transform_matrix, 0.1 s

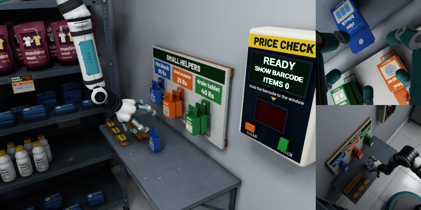R 659 -122 159, 74 -12 -66, 65 -11 75, 91, tips 0 -53 147, 51 -16 146, 32 43 146, -32 43 146, -51 -17 146. Base. Camera 119 -956 663, 54 74 -40, 80 -60 -3
matrix: 0.160 0.650 0.743 0.659 0.987 -0.106 -0.120 -0.122 0.001 0.752 -0.659 0.159; gripper: 0.091; thumb: 0.000 -0.053 0.147; index: 0.051 -0.016 0.146; middle: 0.032 0.043 0.146; ring: -0.032 0.043 0.146; little: -0.051 -0.017 0.146
base: 0.000 0.000 0.000

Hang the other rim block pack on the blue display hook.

matrix: 0.174 0.640 0.748 0.645 0.985 -0.112 -0.133 -0.121 -0.001 0.760 -0.650 0.126
